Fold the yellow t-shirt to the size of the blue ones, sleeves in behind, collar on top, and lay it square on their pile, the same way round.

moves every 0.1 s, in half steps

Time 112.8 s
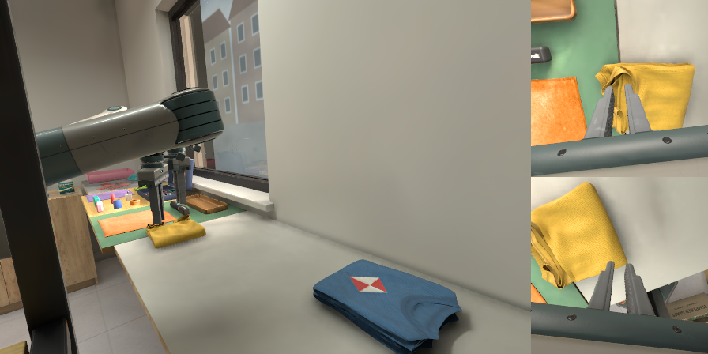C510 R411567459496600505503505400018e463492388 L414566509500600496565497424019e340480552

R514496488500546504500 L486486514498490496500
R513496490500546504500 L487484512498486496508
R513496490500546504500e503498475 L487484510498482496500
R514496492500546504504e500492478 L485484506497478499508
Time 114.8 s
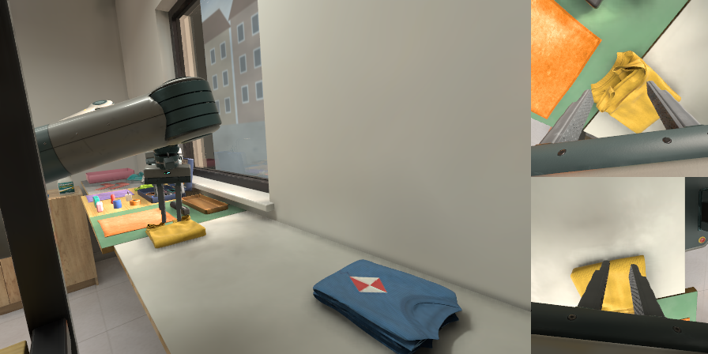C510 R421567458491599512403495475033e464490374 L402558511508599488599491488090e323472557

R505502507497546508500 L490500491497470503500
R505504507497546508500 L492500490496470502505
R505504507497546508500e500498500 L492498490496470502500
R504506505497546508500 L494498492497470503504
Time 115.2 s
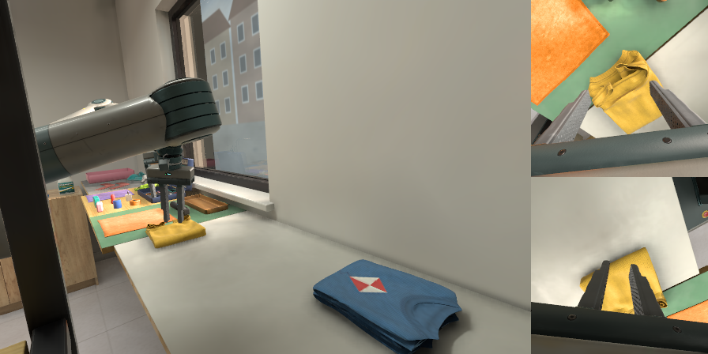C510 R423568459490599512401489505033e464491374 L401558510508599487599493508103e322471557

R505506507499546507500 L494498490497472503500
R503506507499546507500 L495500489497472503504
R505508507497548508500 L495500489497472503500
R503508507497548508500 L495500489497474503504
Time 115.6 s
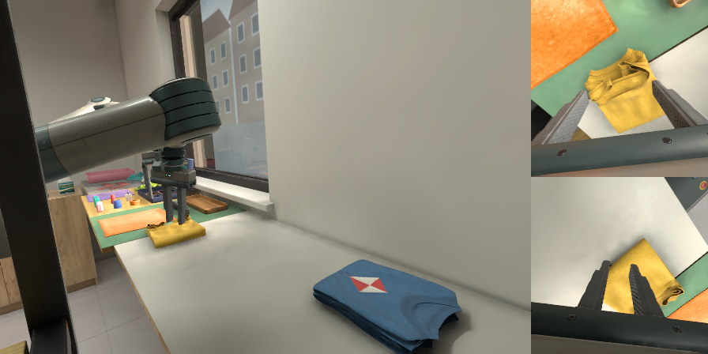C510 R424569460489598514406485532033e464491374 L401558508508599487597495524111e322469556

R504510509497546508500 L495500489496474502500
R503510512498546505500 L498500490496476502503
R503510512498546505500e499498509 L498500490496476502500
R503510512497546508500e499500509 L498500490497476503504
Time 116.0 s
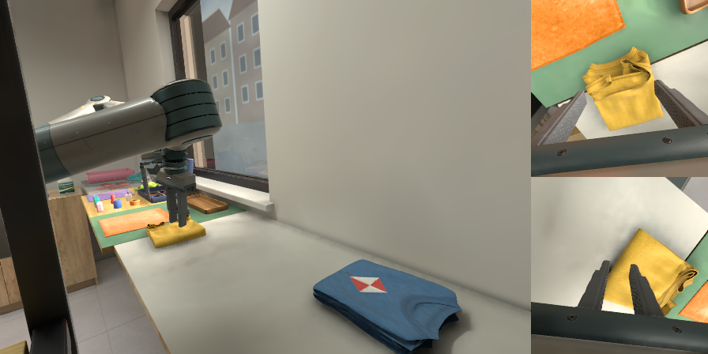C510 R424571462489598515419482556033e464491375 L400558507509599486592497538118e323468555

R503510512497546508500e499500509 L497500488497478503500e507490491
R501510513497546508500e500502511 L499502487497478503503
R501510513499548507500 L499502487496480502500
R501510513499544507500 L500502489498480501500
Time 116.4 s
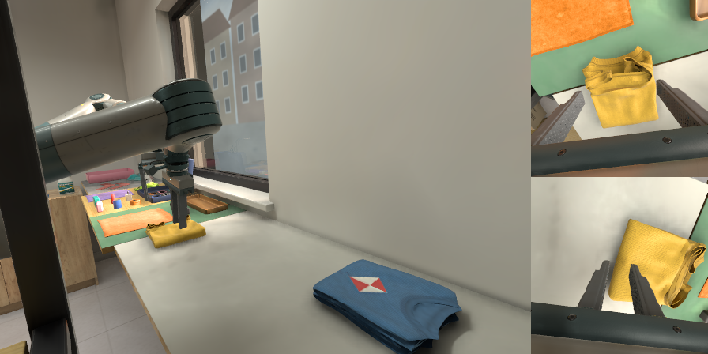C510 R425573465488598517438480575033e464491376 L401559505509599485587499549121e323466554

R499508509498532505500 L499500492498486501500
hold
hold
hold
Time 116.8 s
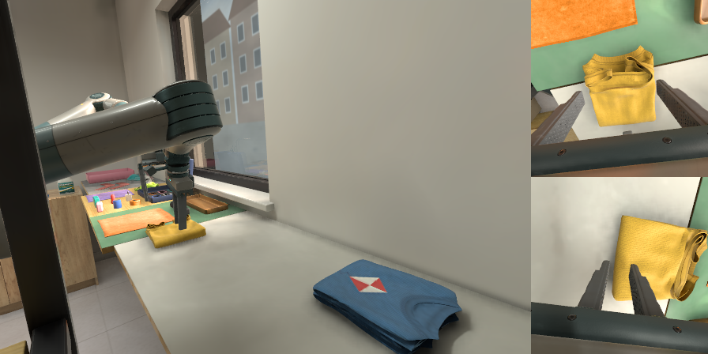C510 R425574466488598517446479582033e464491377 L401559504509598485585500553121e324465553

L497498499
hold
hold
R498498501
R496498502 L496500502
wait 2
L497498499
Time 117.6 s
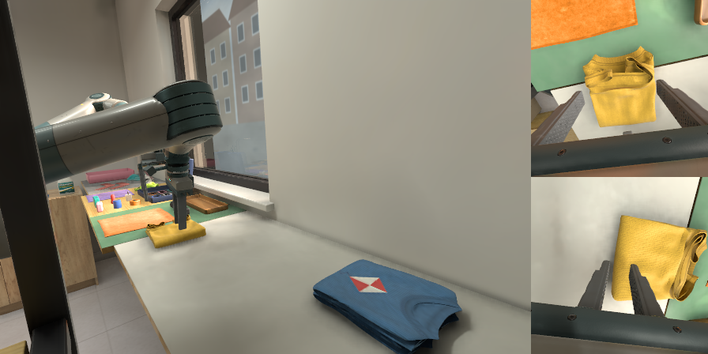C510 R425574466488598517446479582033e464491377 L400559504509598485585500553121e323465554

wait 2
R497504499
R497508499
R497516499
R498520501
